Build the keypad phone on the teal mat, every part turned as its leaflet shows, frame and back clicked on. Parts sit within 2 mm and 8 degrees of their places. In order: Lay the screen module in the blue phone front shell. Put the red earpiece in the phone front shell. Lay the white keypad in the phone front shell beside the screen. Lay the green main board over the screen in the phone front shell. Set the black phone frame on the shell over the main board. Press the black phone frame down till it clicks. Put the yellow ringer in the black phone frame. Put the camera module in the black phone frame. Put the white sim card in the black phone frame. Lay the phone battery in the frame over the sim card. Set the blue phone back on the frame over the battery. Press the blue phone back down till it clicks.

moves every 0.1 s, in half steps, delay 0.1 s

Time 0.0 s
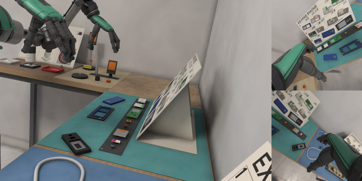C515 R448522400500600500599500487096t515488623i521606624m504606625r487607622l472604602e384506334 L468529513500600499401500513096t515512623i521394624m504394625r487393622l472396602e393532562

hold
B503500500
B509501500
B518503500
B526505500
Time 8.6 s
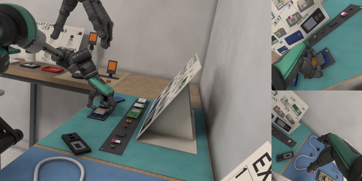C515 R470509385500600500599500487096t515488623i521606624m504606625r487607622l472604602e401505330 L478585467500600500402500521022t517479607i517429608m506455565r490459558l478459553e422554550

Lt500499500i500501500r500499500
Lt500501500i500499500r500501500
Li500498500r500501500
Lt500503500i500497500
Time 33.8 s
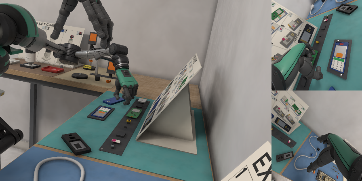C515 R470509386500600500599500487096t515488623i521606624m504606625r487607622l472604602e401505330 L497577478498600500440499580029t516484607i516423608m506456574r490460566l479461559e424547553

L552510502501424498500
L546516502503432499500
L536522500503446499500
L522524499501466498500
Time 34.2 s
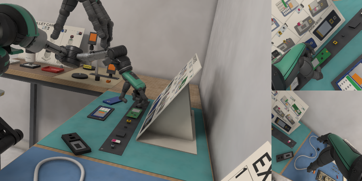C515 R470509385500600500599500487096t515488623i521606624m504606625r487607622l472604602e401505330 L508579478499600499408500539029t516484607i516423608m506456574r490460566l479461559e428550548

L511522500501484498500
L502514501
L500506500500498500500
L500500500
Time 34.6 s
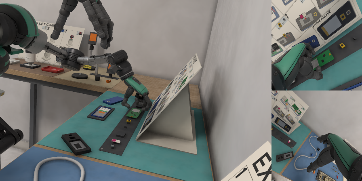C515 R470509385500600500599500487096t515488623i521606624m504606625r487607622l472604602e401505330 L511583478500600499403500524029t516484607i516423608m506456574r490460566l479461559e429552545

hold
hold
L500506500
L500514500
L498516499
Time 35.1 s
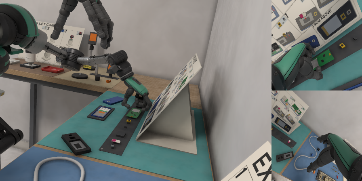C515 R470509385500600500599500487096t515488623i521606624m504606625r487607622l472604602e401505330 L511583478500600499403500523029t516484607i516423608m506456574r490460566l479461559e429552545

L500510500t500498499i500503499
Lt501495499i501505499
Li501505500
L497500501t501496500i501504500
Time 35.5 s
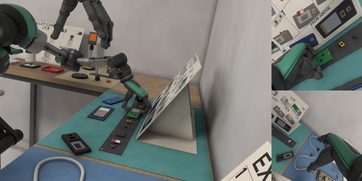C515 R470509385500600500599500487096t515488623i521606624m504606625r487607622l472604602e401505330 L511586478500600499403500523026t516482606i516426607m506456574r490460566l479461559e429553545

Lt500500501i499500500
Lt500499500i500502499m500500499r500500499
L500500500t500498499i501504499m500500497r500500497l500500497
L500494500502502501500
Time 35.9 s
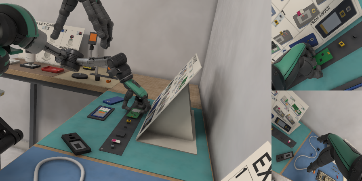C515 R470509385500600500599500487096t515488623i521606624m504606625r487607622l472604602e401505330 L511586478500600499403500523023t516480607i517427607m506456574r490460566l479461559e429553545

L498486499502506501500t500496499i500505499m500500497r500500497e502488505
L492474497500522500500t500496500i500503500m500500497r500500497l501499498
L484466497498540499500t500499500i499499501m500500503r500500503l500500503
L475468493500562500500r500499504
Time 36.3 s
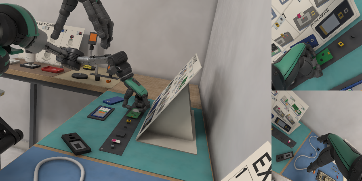C515 R470509385500600500599500487096t515488623i521606624m504606625r487607622l472604602e401505330 L511583478500600500405500530017t517476606i517433606m506456570r490460562l479460556e429551546

L475474493500566500500m500500504l500501503
L487486495499542502500i500499500r500500501
hold
hold
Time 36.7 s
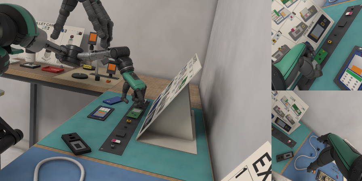C515 R470509386500600500599500487096t515488623i521606624m504606625r487607622l472604602e401505330 L506578477500600500423500564018t517477606i517430608m506456574r490459566l479461559e428548549

L500500500500500500500i500499500
Lt500506501i499493500
Lt499507501i499492500
hold
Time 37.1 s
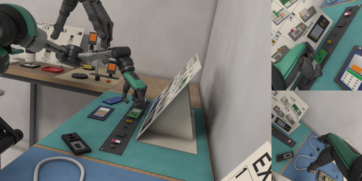C515 R470509385500600500599500487096t515488623i521606624m504606625r487607622l472604602e401505330 L506578477499600500423500564021t517478606i517428608m506456574r490460566l479461559e428548549

hold
Lt500501500
hold
hold
L502492501500494500500
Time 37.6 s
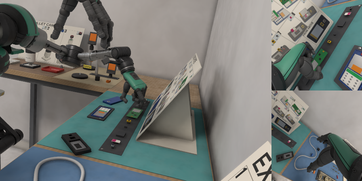C515 R470509385500600500599500487096t515488623i521606624m504606625r487607622l472604602e401505330 L506578477499600500423499564030t516484607i516422608m506456574r490460566l479461559e428548549

L504488501500488500500
L510494501500472500500
L518506504500458500500
L520518505499452497500
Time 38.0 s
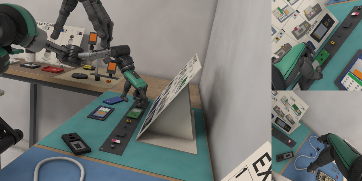C515 R470509386500600500599500487096t515488623i521606624m504606625r487607622l472604602e401505330 L508577477499600500415499553030t516484607i516422608m506456574r490460566l479461559e428548548

L520526505501454498500
L512526502500468500500
L506518500500482500500
L501510503
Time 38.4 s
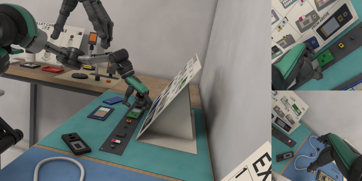C515 R470509385500600500599500487096t515488623i521606624m504606625r487607622l472604602e401505330 L511582478499600499404500527030t516484607i516422608m506456574r490460566l479461559e430551545

hold
L500500500
L500500500
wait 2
L500506500
L499514502
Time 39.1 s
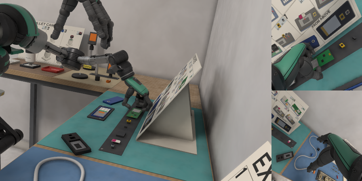C515 R470509385500600500599500487096t515488623i521606624m504606625r487607622l472604602e401505330 L512583478500600499403500526030t516484607i516422608m506456574r490460566l479461559e430551545

L499516502
L500512500
hold
hold
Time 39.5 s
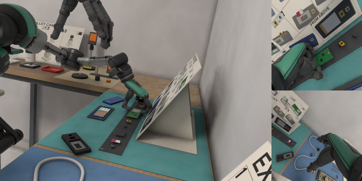C515 R470509385500600500599500487096t515488623i521606624m504606625r487607622l472604602e401505330 L512586478500600499403500526030t516484607i516422608m506456574r490460566l479461559e429552545

Lt500498499i500503500
Lt501495499i501505500
Li501505500
Lt501496500i501505500
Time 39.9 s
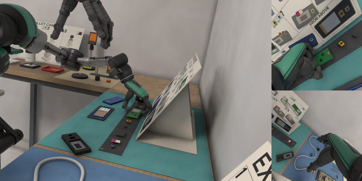C515 R470509385500600500599500487096t515488623i521606624m504606625r487607622l472604602e401505330 L512586478500600499403500526026t516482606i516425608m506456574r490460566l479461559e429552545

hold
Lt499500500i500502499
Lt499498499i500504498m500500497r500500497l500499498
Ll501500497
Lt501496499m500500497r500500497l501500497
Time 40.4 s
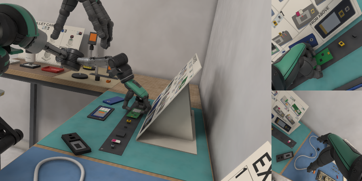C515 R470509385500600500599500487096t515488623i521606624m504606625r487607622l472604602e401505330 L512586478500600499403500526024t516481607i517427607m506456573r490460565l479461559e429552545

L500494500m500500497r500500497l501499498
L500488500m500500497r500500497l500500498
L500480500t500497499m500500497r500500497l500500498
L498480499
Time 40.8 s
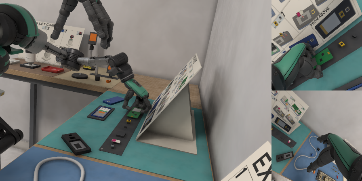C515 R470509386500600500599500487096t515488623i521606624m504606625r487607622l472604602e401505330 L512585478500600499403500526024t517480607i517427607m506456569r490460561l479460555e429552545

L499486502m500500497r500499498l500499498
hold
hold
Lt499497499m500499499r499499499l500499499
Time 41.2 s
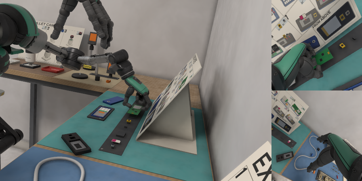C515 R470509385500600500599500487096t515488623i521606624m504606625r487607622l472604602e401505330 L512582478500600499403500526024t517480607i517427607m506456566r491459559l479460553e430551545

L498498499
L498492499500502500500
L496486499500510500500
L491480497500528500500
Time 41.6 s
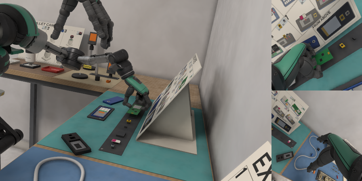C515 R470509385500600500599500487096t515488623i521606624m504606625r487607622l472604602e401505330 L511582478500600499404500526024t516480607i517427607m506455565r490459558l478459552e430551545

L480478495500548500500
L471480492500572500500
L465482490499590502500
L464486489499600502500
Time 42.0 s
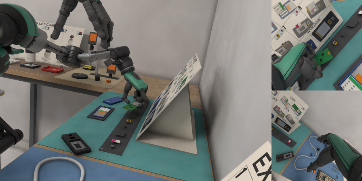C515 R470509386500600500599500487096t515488623i521606624m504606625r487607622l472604602e401505330 L508578477500600500417500556024t516480607i517427607m506455565r490459558l478459552e428549548

L464490489499602502500
L462494489499604502500
L462496489499604504500
L462498487501604504500
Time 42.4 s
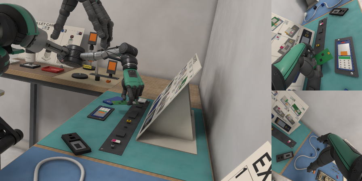C515 R470509386500600500599500487096t515488623i521606624m504606625r487607622l472604602e401505330 L500576475499600501475499597024t516480607i517427607m506455565r490459558l478459552e431548545

L462500487501604503500
L460502488501604503500e543484445
L460506488503602503500e540472448
L460506488504602501500e539454456
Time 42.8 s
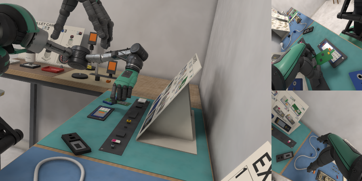C515 R470509385500600500599500487096t515488623i521606624m504606625r487607622l472604602e401505330 L492576473499600501547500588024t516480607i517427607m506455565r490459558l478459552e439546535

L460508488504604501500e536438464
L460512488504602501500e533432467
L464516489504598501500e527432467
L467520491502586501500e521440471
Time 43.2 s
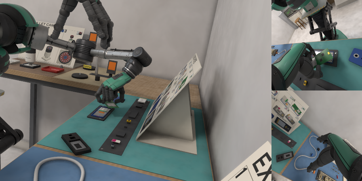C515 R470509385500600500599500487096t515488623i521606624m504606625r487607622l472604602e401505330 L484578470501600503594498534024t516480607i517427607m506455565r490459558l478459552e446535527

L472522494502570501500e515452476
L482522498501546503500e509470482
L491518497499526502500e504486489
L496512499500510500500e502496494
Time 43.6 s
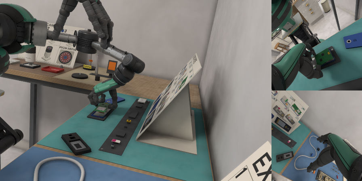C515 R470509385500600500599500487096t515488623i521606624m504606625r487607622l472604602e401505330 L479582469503600504599498483024t516480607i517427607m506455565r490459558l478459552e449525522

hold
hold
hold
L500504500500498500500
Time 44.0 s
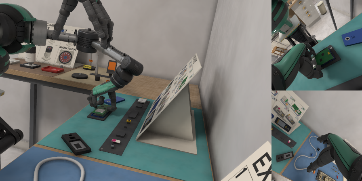C515 R470509386500600500599500487096t515488623i521606624m504606625r487607622l472604602e401505330 L478584469503600504598498479024t516480607i517427607m506455565r490459558l478459552e450524521

L499510502500496500500e500496500
L497510501500496500500e500490500
L500508500i501503500r500499500e501490498
Lt500499500i500501500e501496498
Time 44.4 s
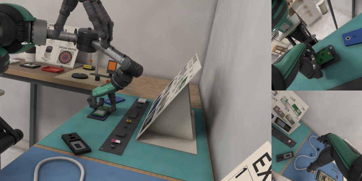C515 R470509385500600500599500487096t515488623i521606624m504606625r487607622l472604602e401504330 L478586469503600504598498481024t516480607i517427607m506455565r490459558l478459552e450524522

Lt500501500i500499500r500501500
Lt500502500r500501500
Lt500503500i500498500
Lt500503500i500497500m500501504r500500503l500501503
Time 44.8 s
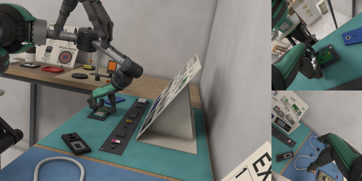C515 R470509385500600500599500487096t515488623i521606624m504606625r487607622l472604602e401504330 L478586469503600504598498481026t516481607i517426608m506455565r490459558l478459552e450523521

Lm500501507r500501504
Lm500501507
Lm500500505r500500502l500500502
Lr500500502
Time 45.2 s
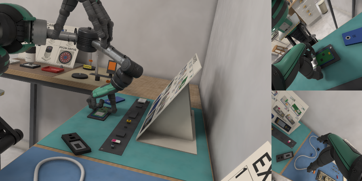C515 R470509385500600500599500487096t515488623i521606624m504606625r487607622l472604602e401504330 L478586469503600504598498481029t516483607i517423608m506457571r490460561l478460555e450523521

Lr500500502l500500502
Lm500500501r500500502
Lr500500502l501500502
L498498499r500500502
L498488499r500500502
L500476500l500501501
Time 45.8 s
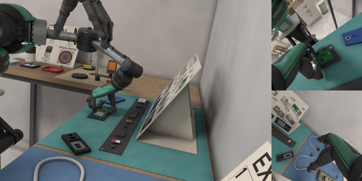C515 R470509385500600500599500487096t515488623i521606624m504606625r487607622l472604602e401504330 L478586469503600504598498481029t516484607i517423608m506456574r490460565l479460558e450523521

L500468500e499476502
L498470499e500468500
L499482502e501476498
L500494500
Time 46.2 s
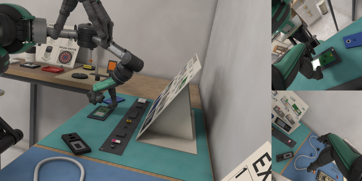C515 R470509385500600500599500487096t515488623i521606624m504606625r487607622l472604602e401505330 L478580469503600504598498481029t516484607i517423608m506456574r490460566l478461559e450519522

hold
hold
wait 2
L498490495500498500500
L496480486499494502500t499502502i499497502
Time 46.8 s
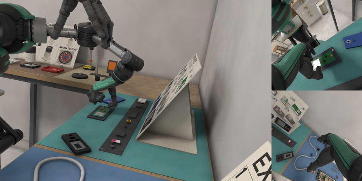C515 R470509385500600500599500487096t515488623i521606624m504606625r487607622l472604602e401504330 L478580469503600504598498481029t516484607i517423608m506456574r490460566l478461559e450518521

L496476464499486502500t499504504i499495504
L494476440500478500500
L490482414498468499500e510496459
L486486395498462499500e509498452
